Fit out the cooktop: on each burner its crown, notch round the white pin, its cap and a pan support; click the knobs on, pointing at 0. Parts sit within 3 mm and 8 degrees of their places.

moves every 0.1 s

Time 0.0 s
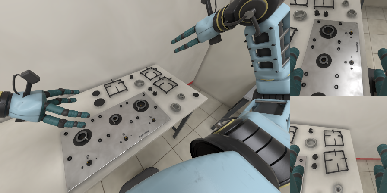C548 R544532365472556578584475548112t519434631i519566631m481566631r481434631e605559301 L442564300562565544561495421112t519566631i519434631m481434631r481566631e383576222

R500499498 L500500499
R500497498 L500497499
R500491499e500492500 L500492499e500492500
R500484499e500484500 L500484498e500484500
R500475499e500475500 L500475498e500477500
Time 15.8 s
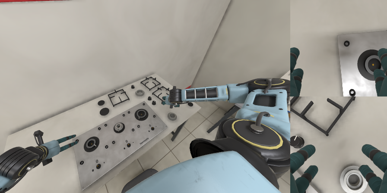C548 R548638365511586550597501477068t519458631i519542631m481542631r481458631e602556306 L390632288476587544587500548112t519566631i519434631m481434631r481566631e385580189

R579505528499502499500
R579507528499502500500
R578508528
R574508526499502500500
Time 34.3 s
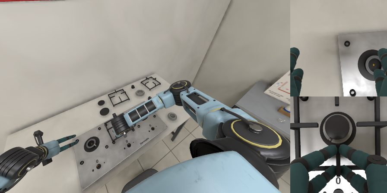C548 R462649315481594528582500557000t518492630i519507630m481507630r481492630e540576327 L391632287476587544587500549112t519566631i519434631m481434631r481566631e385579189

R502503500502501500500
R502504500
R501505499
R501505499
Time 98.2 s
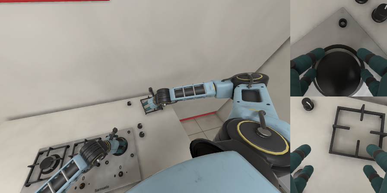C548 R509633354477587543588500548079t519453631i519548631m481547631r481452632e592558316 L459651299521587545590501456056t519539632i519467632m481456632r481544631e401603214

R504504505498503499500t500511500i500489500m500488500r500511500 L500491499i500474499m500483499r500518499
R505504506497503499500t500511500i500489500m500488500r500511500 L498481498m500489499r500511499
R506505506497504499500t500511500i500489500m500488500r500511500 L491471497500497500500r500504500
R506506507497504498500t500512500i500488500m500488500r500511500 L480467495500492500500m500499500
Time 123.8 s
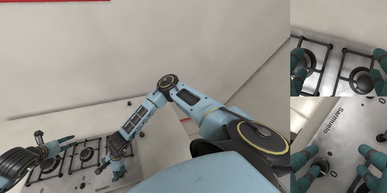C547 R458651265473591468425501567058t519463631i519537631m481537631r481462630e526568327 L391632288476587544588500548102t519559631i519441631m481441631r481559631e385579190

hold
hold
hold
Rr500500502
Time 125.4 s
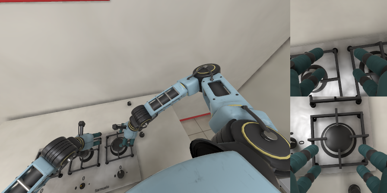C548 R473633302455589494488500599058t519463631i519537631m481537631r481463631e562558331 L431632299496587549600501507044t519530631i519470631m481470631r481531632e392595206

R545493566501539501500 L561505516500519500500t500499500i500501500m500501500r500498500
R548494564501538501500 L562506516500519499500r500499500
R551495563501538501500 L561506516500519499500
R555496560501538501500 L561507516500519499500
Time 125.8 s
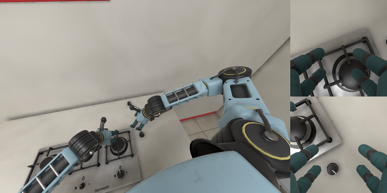C548 R488631324455588514531500595058t519463631i519537631m481537631r481463631e582556323 L452634305507587549599501484041t519529631i519471631m481471631r481529631e400601218

R557497557501539500500 L561508515500519500500e528512534
R560498554501539500500 L560510515500519500500e530510534
R561499551501540500500 L560511515500519500500e531508533
R564501548502542500500 L558511516500519499500e531504532
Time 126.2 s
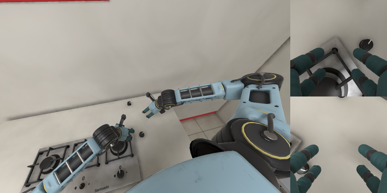C548 R509630343466588533570501571058t519463631i519537631m481537631r481463631e596555312 L473638310517588545593501463042t519529631i519471631m481471631r481529631e410604231

R565502544502544500500 L557512515500518499500e532502531
R562503538502542500500 L551511513500517499500e529500527
R556504531502539500500 L544510511500514499500e526499522
R544503523502531500500 L532507508500511499500
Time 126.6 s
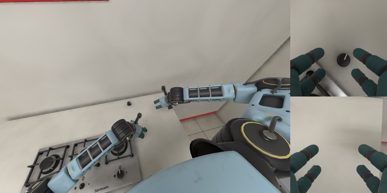C548 R529631357484587546595501531058t519463631i519537631m481537631r481463631e603554304 L491642315526588541584501445042t519529631i519471631m481471631r481529631e420605240

R532502515502523500500 L522505505500507499500
R518501508501513499500 L512503502500504499500
R508500503
R502499500500502499500
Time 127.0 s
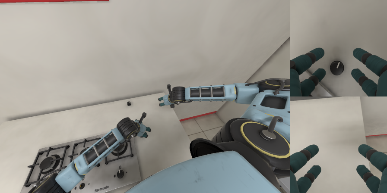C548 R536632360492587549599500516058t519463631i519537631m481537631r481463631e604554303 L495643316528588539581500441042t519529631i519471631m481471631r481529631e424604243

hold
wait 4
R498499498 L499500498
hold
hold
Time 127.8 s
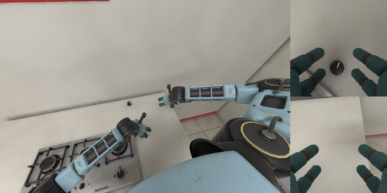C548 R536632360492587549599500516058t519463631i519537631m481537631r481463631e604554303 L495643316528588539581500441042t519529631i519471631m481471631r481529631e424605243

hold
hold
L499510500
L498521500501500500500
L498531500
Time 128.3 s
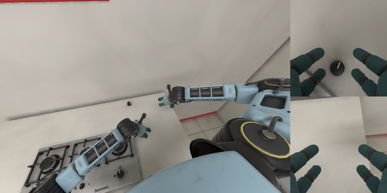C548 R535632360492587549599500516058t519463631i519537631m481537631r481463631e604554303 L495646317528588539581500441042t519529631i519471631m481471631r481529631e424605243

L498533499
L499529499
L499522499
L499513498
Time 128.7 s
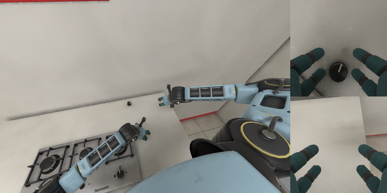C548 R536632360492587549599500516058t519463631i519537631m481537631r481463631e604554303 L495657317528587540581500441042t519529631i519471631m481471631r481529631e425606241

L499506498
hold
hold
L500499499
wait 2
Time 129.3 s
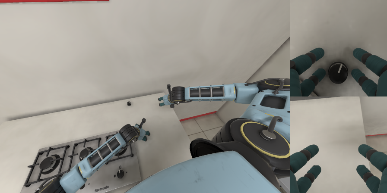C548 R535632360492587549599500516058t519463631i519537631m481537631r481463631e604554303 L495658317528587540581500441042t519529631i519471631m481471631r481529631e425607241

hold
L500499499
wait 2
L499499500t500488500i500512500m500512500r500488500
hold
Lt500488500i500513500m500513500r500487500
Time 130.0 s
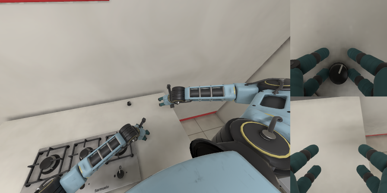C548 R535632360492587549599500516058t519463631i519537631m481537631r481463631e604554303 L495658317528587540581500441022t519519631i519480631m481479632r481521632e425607241

L500499499t500498499i500505498m500505498r500495498
Lt500497498i500508497m500511496r500489496
Lt500493496i500512494m500517492r500483492
Li500512495m500518493r500482493
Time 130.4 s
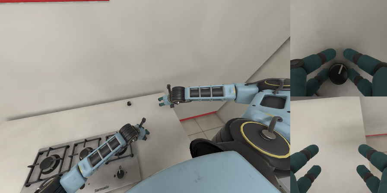C548 R535632360492587549599500516058t519463631i519537631m481537631r481463631e604554303 L495658317528587540581500441006t519512628i519491628m481480631r481520631e425607241

Lr500482493
Li500503498
L500498498i500501500
L500490498
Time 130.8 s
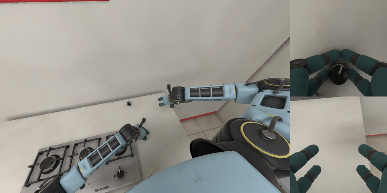C548 R535632360492587549599500516058t519463631i519537631m481537631r481463631e604554303 L495658317528587540581500441000t519510627i519495626m481480631r481520631e425607241

L499480498e499499502
L491469498500497500500
L481463497500494500500
L463462496500488500500
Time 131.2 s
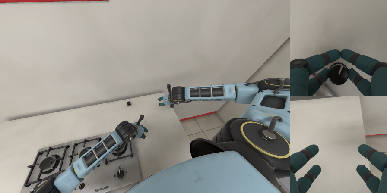C548 R535632360492587549599500516058t519463631i519537631m481537631r481463631e603554303 L491647317527587541583500445000t519510627i519495626m481480631r481520631e422606241

L447464495500483500500
L432469492500478500500e466496477
L425474488500477500500e464495470
L422481482500477501500e463494463
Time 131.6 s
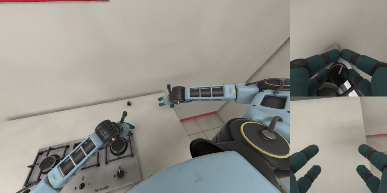C548 R536632360492587549599500516058t519463631i519537631m481537631r481463631e604554303 L469637314517587546594500466000t519510627i519495626m481480631r481520631e411604234

L422485477500479501500e463490459
L422489473499480501500
L423491470499481501500
L424494466499481501500
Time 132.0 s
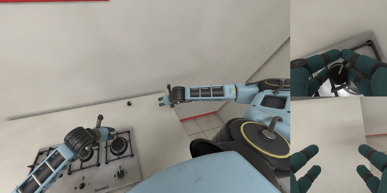C548 R536632360492587549599500516058t519463631i519537631m481537631r481463631e604554303 L443633305505587549599500489000t519510627i519495626m481480631r481520631e398600219

L425496463500482501500
L427498458500482501500
L429499455500483500500
L431500452500484500500
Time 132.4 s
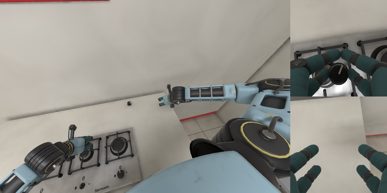C548 R536632360492587549599500516058t519463631i519537631m481537631r481463631e604554303 L418632292495587549600500510000t519510627i519495626m481480631r481520631e388588198

L432501451500484500500
L435503448499484501500
L438505445499483501500
L444507441499483501500
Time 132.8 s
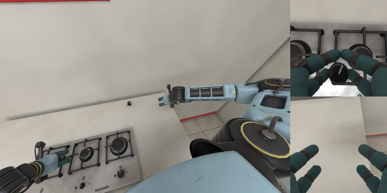C547 R536632360492587549599500516058t519463631i519537631m481537631r481463631e604554304 L395634274486587547596500529000t519510627i519495626m481480631r481520631e382563181

L450510437500482501500
L455512434499482500500
L459515433499482500500
L464521439499483500500
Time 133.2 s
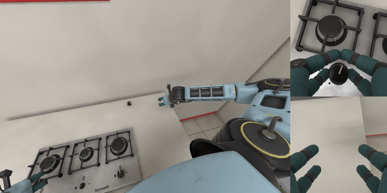C547 R536632360492587549599500516058t519463631i519537631m481537631r481463631e604554304 L379638252476587543588500548000t519510627i519495626m481480631r481520631e385537177

L469527449499486500500e509502483
L479531467499491500500e505523482
L489529484499495500500e502530485
L497520495e500524492
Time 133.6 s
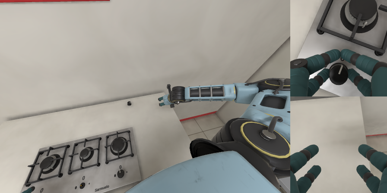C547 R536631360492587549599500516058t519463631i519537631m481537631r481463631e604554304 L372648242472587540582500557000t519510627i519495626m481480631r481520631e387540171

hold
hold
hold
hold
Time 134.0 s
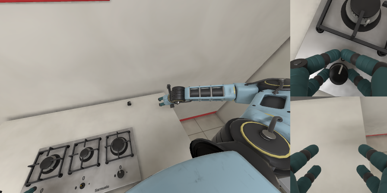C547 R536632360492587549599500516058t519463631i519537631m481537631r481463631e604554304 L372650242472587539582501557000t519510627i519495626m481480631r481520631e387543170

hold
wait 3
L501500499
L501502498500499500500
L500504498500498500500e501507497
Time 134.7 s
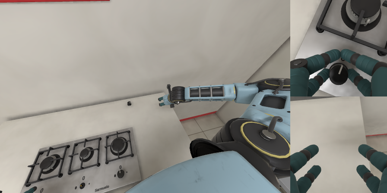C547 R536632360492587549599500516058t519463631i519537631m481537631r481463631e604554304 L372650242472587539582501557000t519510627i519495626m481480631r481520631e387543170

L500506499e501510496
L500506500e501511497
L501507500e500510498
L501507499e501511496
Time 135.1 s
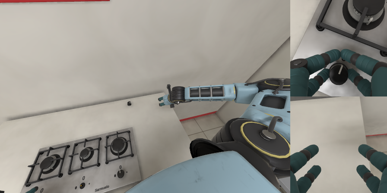C547 R536632360492587549599500516058t519463631i519537631m481537631r481463631e604554304 L372652242471587539581501559000t519510627i519495626m481480631r481520631e387547170

L500507499e501510496
L500506499e501509497
L500505499e500506498
hold
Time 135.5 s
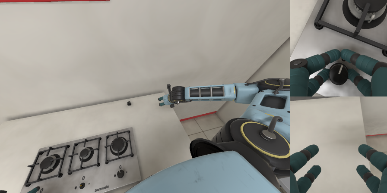C547 R536631360492587549599500516058t519463631i519537631m481537631r481463631e604554304 L372654242471588539581501559000t519510627i519495626m481480631r481520631e388550169

hold
hold
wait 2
L500500499t500503501i500497501m500514495r500486495
L500499499t500513503i500485504m500501499r500499499
